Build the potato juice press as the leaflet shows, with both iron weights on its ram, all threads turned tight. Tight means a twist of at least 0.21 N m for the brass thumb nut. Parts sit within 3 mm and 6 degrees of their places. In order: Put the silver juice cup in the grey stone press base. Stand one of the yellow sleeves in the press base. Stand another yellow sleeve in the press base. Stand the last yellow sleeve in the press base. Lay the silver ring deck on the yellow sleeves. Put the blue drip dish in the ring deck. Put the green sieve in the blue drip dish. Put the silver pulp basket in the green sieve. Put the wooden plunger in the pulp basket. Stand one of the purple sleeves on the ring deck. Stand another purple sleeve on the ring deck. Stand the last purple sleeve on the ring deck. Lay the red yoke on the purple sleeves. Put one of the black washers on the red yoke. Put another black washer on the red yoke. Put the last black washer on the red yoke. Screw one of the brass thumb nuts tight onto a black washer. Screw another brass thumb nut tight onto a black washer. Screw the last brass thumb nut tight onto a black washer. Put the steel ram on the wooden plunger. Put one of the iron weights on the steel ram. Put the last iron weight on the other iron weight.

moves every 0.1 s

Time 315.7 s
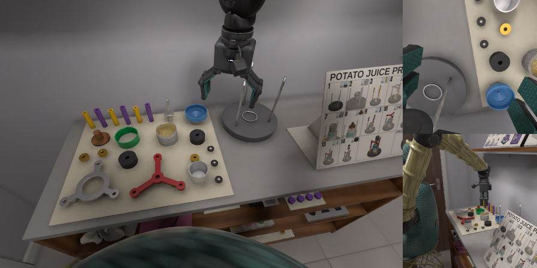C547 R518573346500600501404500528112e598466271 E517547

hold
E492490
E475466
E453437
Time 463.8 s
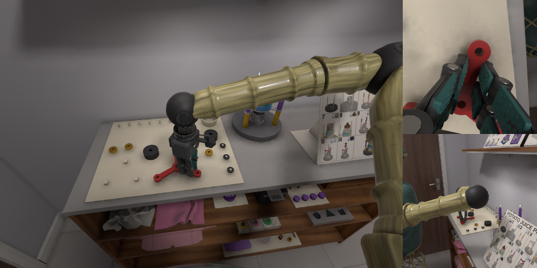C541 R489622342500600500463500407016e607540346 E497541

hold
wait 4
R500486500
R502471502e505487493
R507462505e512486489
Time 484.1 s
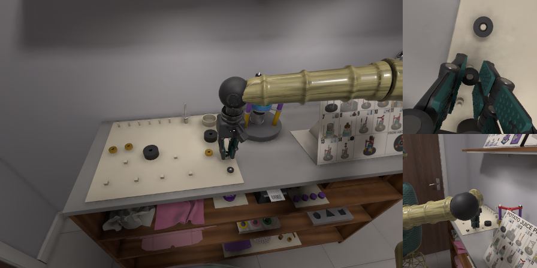C541 R523618359500600500401500487020e636540327 E497541

R503468505e504490493
R506461510e504487491
R509457515e504485490
R511456519e504486490
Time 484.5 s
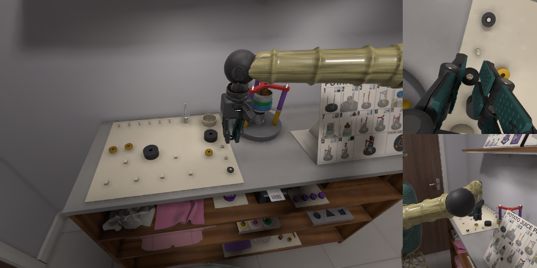C541 R526601364500600500401500487020e638535323 E497541

R513455522e503487491
R514456523e502488492
R515455525e500487493
R515455527e498487495
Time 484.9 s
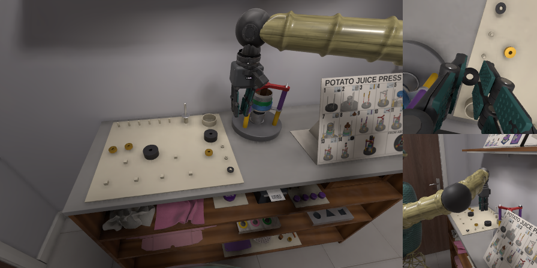C541 R532581375500600500401500487020e639529320 E497541

R517459529e497489497
R519463532e496491499
R521475535e497496501
R521488536e497501503
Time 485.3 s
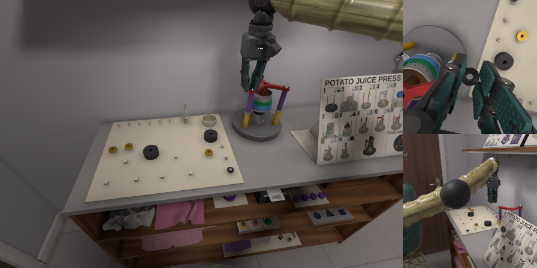C541 R541568389500600500401500487020e638526319 E497541

R519498533
R515502526
R508501514501500500500
R502501504
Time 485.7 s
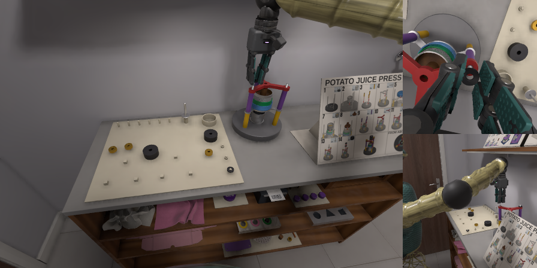C541 R546568398499600500401499487020e637526320 E497541

hold
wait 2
R500500500
R499502500
R499506500
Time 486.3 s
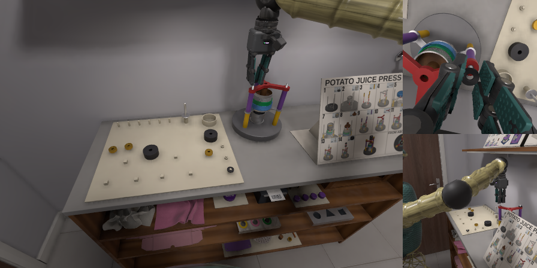C541 R546568398500600500401500487020e637527320 E497541

R498509500
R499510500
R499510500e502506502
R499510500e502507502
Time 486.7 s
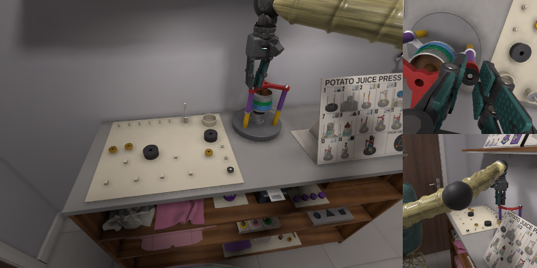C541 R546572398500600500401500487020e637528321 E497541

R500509500
R500504500
hold
hold
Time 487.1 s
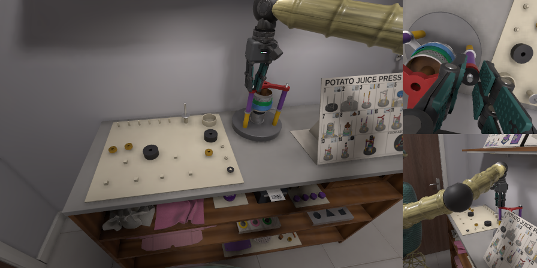C541 R546575398500600500401500487020e638529321 E497541

hold
R500500500500500500516
hold
hold
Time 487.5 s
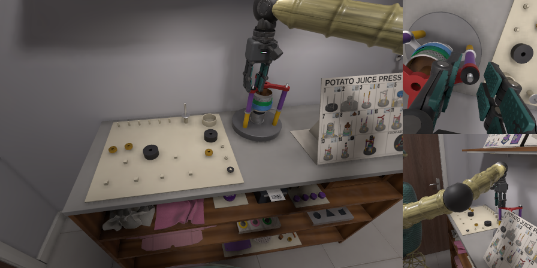C541 R546575398500600500401500487036e638529321 E497541

hold
hold
hold
R499489499
R498480496
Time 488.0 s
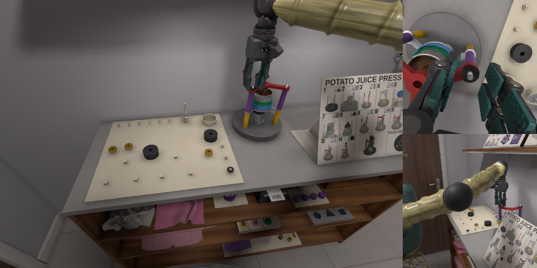C541 R546572398500600500401500487036e637529321 E497541

R494480486e500492496
R490487477e503495495
R490494475e504496494
R490499477e504498495
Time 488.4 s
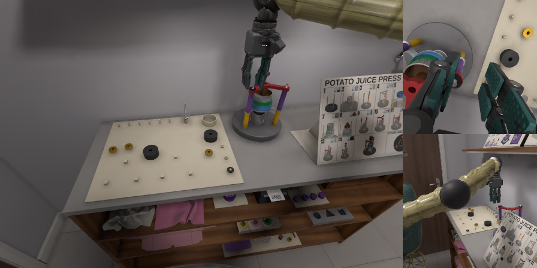C541 R543567389500600501401500487036e638526319 E497541

R489505474e505500495
R487511469e506501494
R486520464e507504495
R485527462e507507497
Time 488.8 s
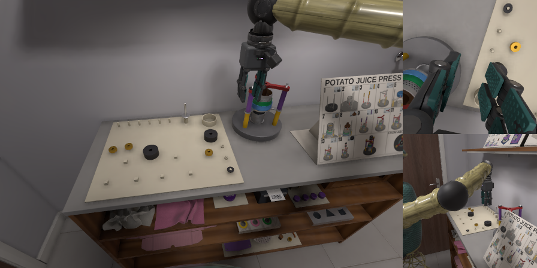C541 R537574375500600501401500487036e641527316 E497541

R485532464
R486534466
R487535467e503508501
R487536467e502510503
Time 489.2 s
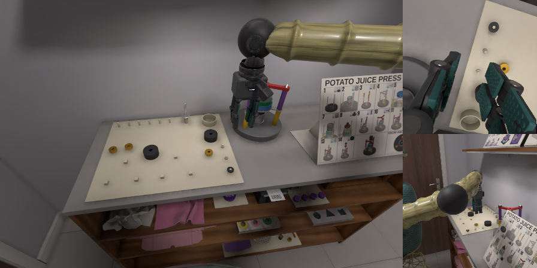C541 R531589360500600501401500487036e643529316 E497541

R487537468e500510505
R487537470500500500500e498509507
R488538471e497510508
R490538475e497512509
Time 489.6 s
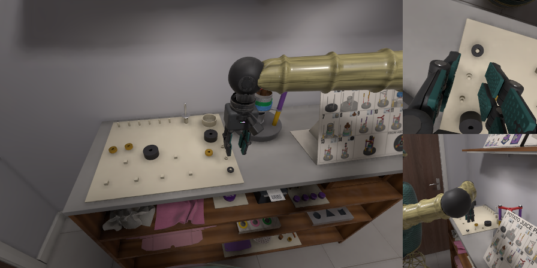C541 R526605347500600501401500487036e642533319 E497541

R494534484e497512508
R497526492e498510506
R498514496
hold
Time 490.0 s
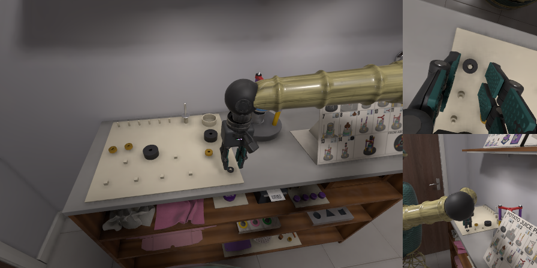C541 R525615344500600501401500487036e641537321 E497541

hold
hold
R500510500
R499520500
R499522501e497512507
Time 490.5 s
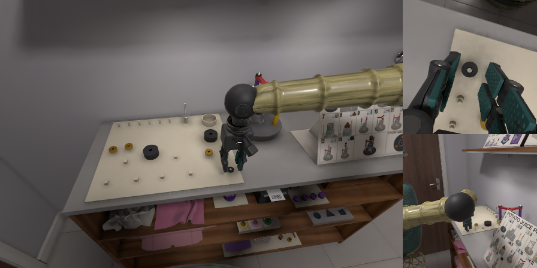C541 R525619344500600500401500487036e641539323 E497541

R500518501
R500511500
R500503499
hold
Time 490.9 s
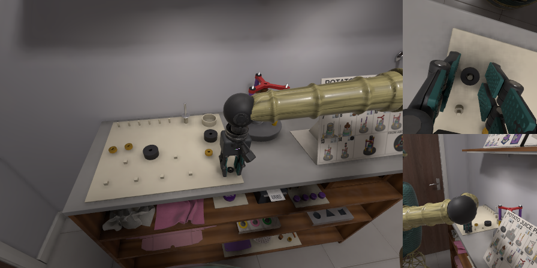C541 R525624344500600500401500487036e641542324 E497541

R500499500500500500474
hold
hold
hold
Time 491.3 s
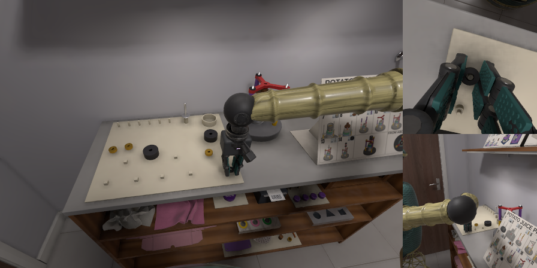C541 R525624344500600500401500487020e641541324 E497541

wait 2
R499496500
R499490500
R500482500
R502476501e503491493
